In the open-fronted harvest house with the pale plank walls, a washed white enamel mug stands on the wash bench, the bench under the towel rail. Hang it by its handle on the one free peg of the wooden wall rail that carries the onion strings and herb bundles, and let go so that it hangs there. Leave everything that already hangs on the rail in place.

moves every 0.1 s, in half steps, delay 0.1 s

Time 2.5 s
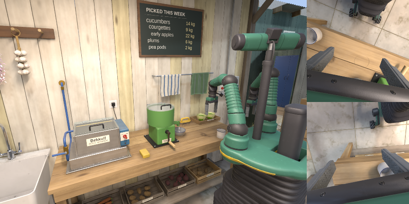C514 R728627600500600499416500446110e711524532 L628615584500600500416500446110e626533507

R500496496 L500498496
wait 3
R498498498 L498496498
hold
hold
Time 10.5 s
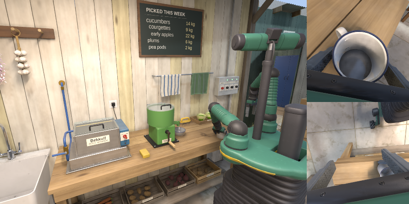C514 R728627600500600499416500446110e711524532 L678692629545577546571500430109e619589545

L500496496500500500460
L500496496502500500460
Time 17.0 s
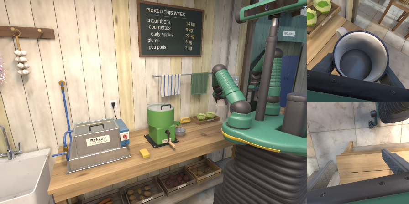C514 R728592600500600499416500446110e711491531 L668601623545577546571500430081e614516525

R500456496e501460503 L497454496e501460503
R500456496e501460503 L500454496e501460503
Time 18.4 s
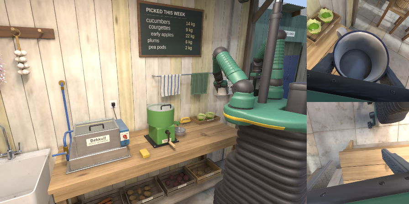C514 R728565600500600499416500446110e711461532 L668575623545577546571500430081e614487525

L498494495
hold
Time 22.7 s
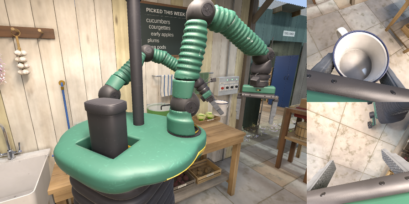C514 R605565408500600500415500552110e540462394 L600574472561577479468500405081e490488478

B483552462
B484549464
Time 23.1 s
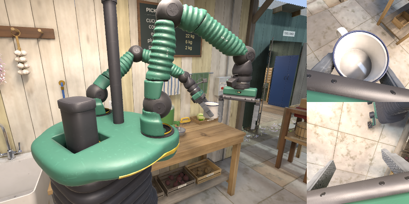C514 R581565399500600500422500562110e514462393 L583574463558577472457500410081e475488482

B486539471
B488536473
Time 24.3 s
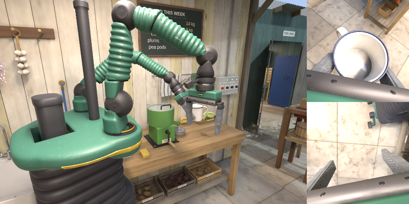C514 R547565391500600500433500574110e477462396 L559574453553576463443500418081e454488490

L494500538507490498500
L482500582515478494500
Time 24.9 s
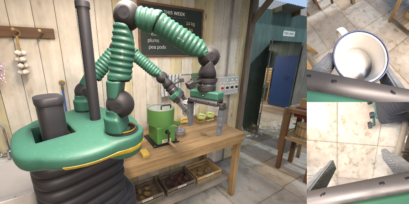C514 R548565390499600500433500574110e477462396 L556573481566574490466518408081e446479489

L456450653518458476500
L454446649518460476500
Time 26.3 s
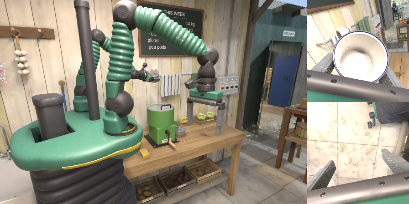C514 R547565390499600500433500574110e477462396 L500527577552513585569552450081e420465484

L359436566525456494500
L354438559524456495500
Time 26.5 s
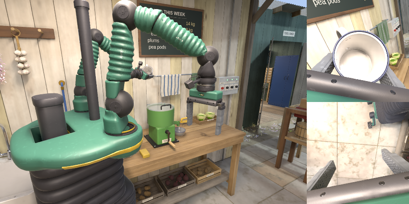C514 R547565390499600500433500574110e477462396 L482519587535501594579554470081e417464484

L349442548521454496500
L347444539520452497500
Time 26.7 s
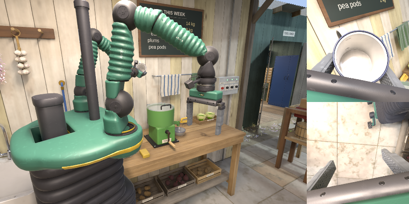C514 R547565390499600500433500574110e477462396 L470514591523495597582554483081e416464483

L342444528519450502500
L341446517518450503500
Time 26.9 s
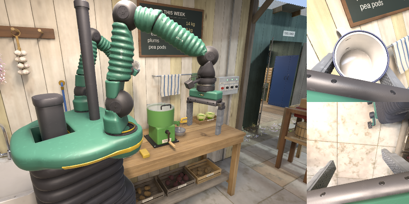C514 R547565391499600500433500574110e477462396 L454509595506488599584554501081e414463483

L337450506515448504500
L337454496515448504500
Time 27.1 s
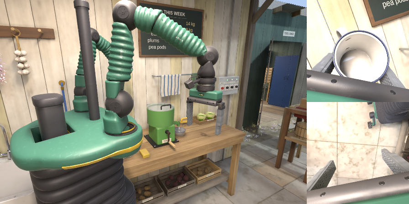C514 R547565391499600500433500574110e477462396 L437503597488483598581555520081e412463483

L337456483514446505500
L340460473510444507500
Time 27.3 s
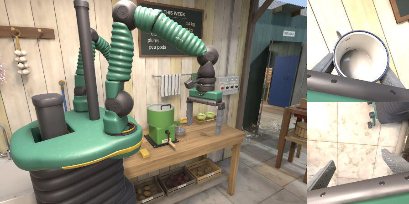C514 R547565390499600500433500574110e477462396 L420499597470477593575555537081e411463483

L340462463507442508500
L341464454504442505500
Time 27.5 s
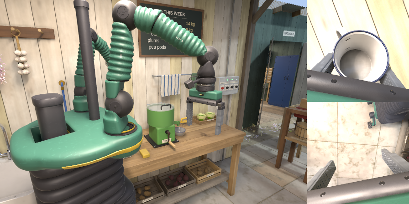C514 R547565391500600500433500574110e477462396 L399494593448473581561555557081e409462483

L344466443502440504500
L346470435499440504500
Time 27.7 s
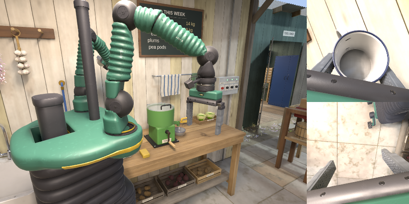C514 R547565391499600500433500574110e478462396 L382491588433472568546556569081e407462483

L352472427496440502500
L356474422496438499500
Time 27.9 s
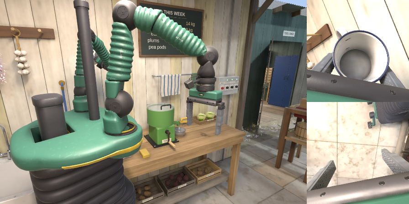C514 R547565391500600500433500574110e478462396 L366488580420471552530557576081e406462483

L358476419492440497500
L360476420490442493500
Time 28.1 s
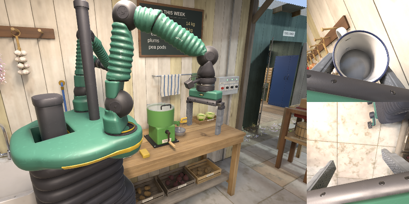C514 R547565391500600500433500574110e478462396 L355487574412473538516558580081e405462483

L359472424489448489500
L358466432491456485500
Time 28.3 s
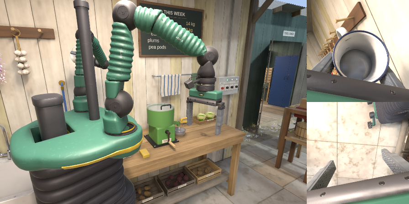C514 R547565391499600500433500574110e478462396 L340484566405477520502561579081e404462484

L359454444494468488500
L362442460496480489500
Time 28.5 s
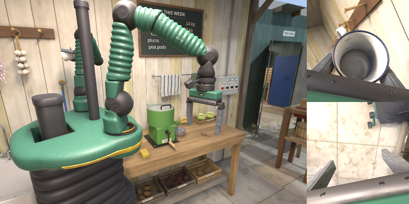C514 R547565391499600500433500574110e478462396 L325481560402482506493564577081e402462484

L369424477496494495500
L377410489497506500500
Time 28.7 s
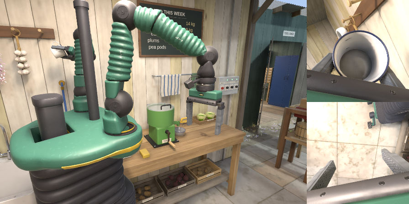C514 R547565391500600500433500574110e478462396 L306472556401486500490566575081e399462485

L398404498496514505500
L420406502495516509500
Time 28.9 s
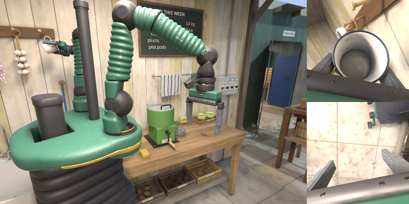C514 R547565391500600500433500574110e478462396 L295463556401485503492566574081e397462485

L444418505494516511500
L465436506494514508500
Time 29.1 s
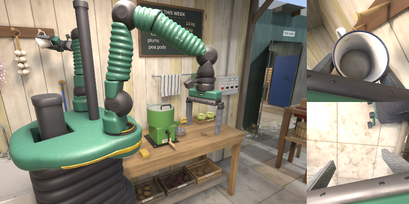C514 R547565391500600500433500574110e478462396 L288454557402482509494567574081e396462485

L484460505496510505500
hold
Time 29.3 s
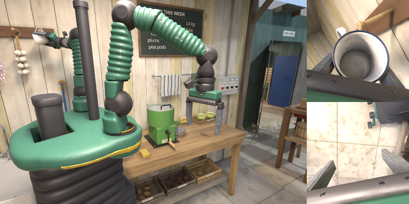C514 R547565391500600500433500574110e478462396 L286451557403481512495568573081e396462484

hold
hold
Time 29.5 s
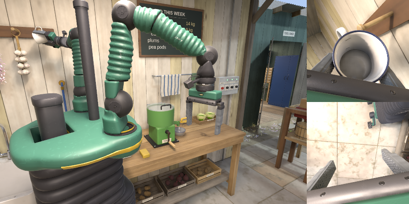C514 R547565391500600500433500574110e478462396 L286450558403480513496569573081e396462484

hold
hold
L501496496
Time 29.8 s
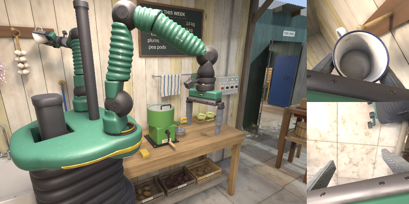C514 R547565391500600500433500574110e478462396 L286450558403480513496569573081e396462484

L502498494
hold
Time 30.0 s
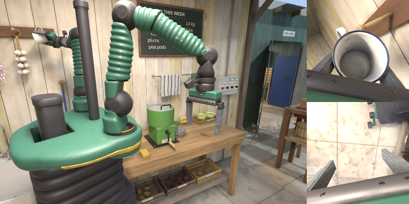C514 R547565391500600500433500574110e478462396 L286450558403480513496569573081e396462484

hold
hold
L483496515
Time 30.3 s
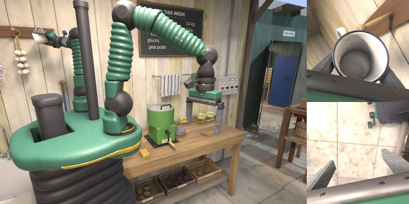C514 R547565391500600500433500574110e478462396 L286450558403480513496569573081e396462483

L468498531e507516563
L470498535
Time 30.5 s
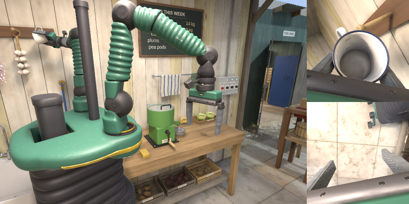C514 R547565390500600500433500574110e478462396 L285450559403480513496568573081e396463486

L483498532
L487496523
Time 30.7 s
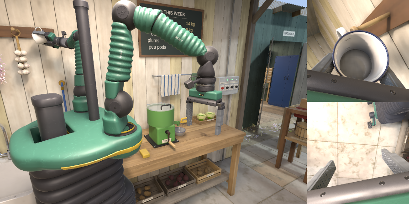C514 R547565390500600500433500574110e478462396 L282450563403480513496569573081e397465493

L491496521
L489496521
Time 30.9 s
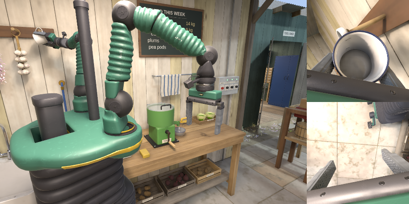C514 R547565391500600500433500574110e477462396 L280450567403480513496569573081e396467498

L486496525
L486498525
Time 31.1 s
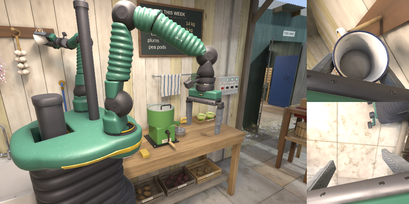C514 R547565391500600500433500574110e478462396 L279450569403480513496569573081e396467501

L488500526
L490502523
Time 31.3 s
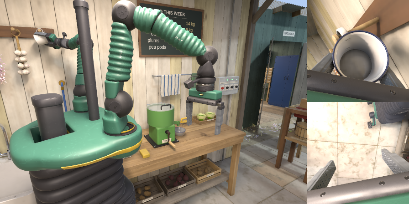C514 R547565391500600500433500574110e478462396 L277451573403480513496569573081e394470506

L492504517
L495502506
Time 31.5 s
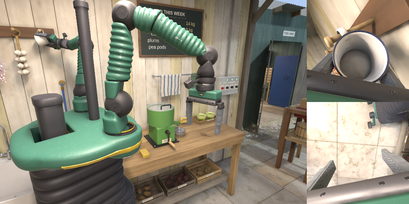C514 R547565391500600500433500574110e478462396 L276451576403480513496569573081e393472509

L500498497
hold
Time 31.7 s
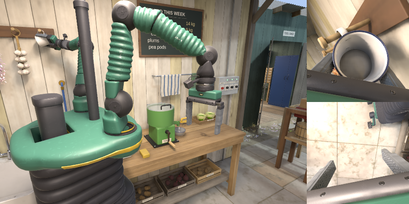C514 R547565391500600500433500574110e478462396 L275452577403480513496569573081e393472509

hold
L500496493
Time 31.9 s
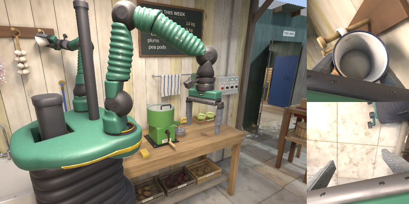C514 R547565391500600500433500574110e478462396 L275452577403480513496569573081e393472509

hold
hold
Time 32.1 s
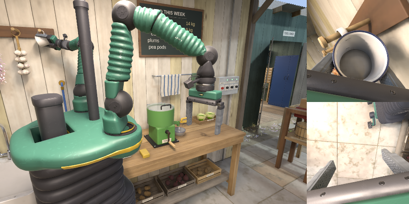C514 R547565391500600500433500574110e478462396 L275452577403480513496569573081e393472509

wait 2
L500496493
hold
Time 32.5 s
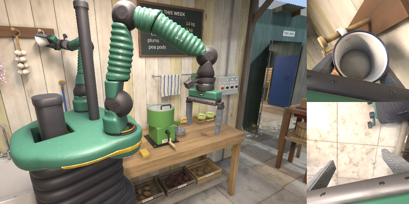C514 R547565391500600500433500574110e477462396 L275452577403480513496569573081e393472509

hold
hold
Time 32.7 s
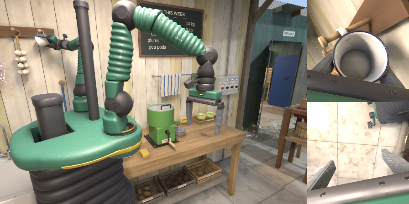C514 R547565391500600500433500574110e477462396 L275452577403480513496569573081e393472509

L501496496500500500518
hold
hold
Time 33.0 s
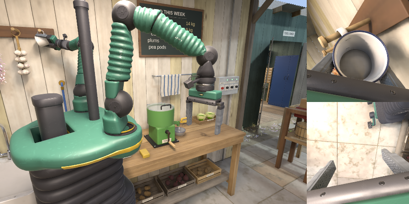C514 R547565391500600500433500574110e477462396 L275452577403480513496569572083e393472509

hold
L512500494
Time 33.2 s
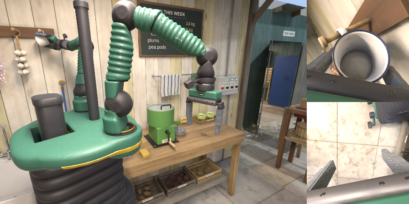C514 R547565391500600500433500574110e477462396 L275452577403480513496569572099e393472509

L532504492
L555508487
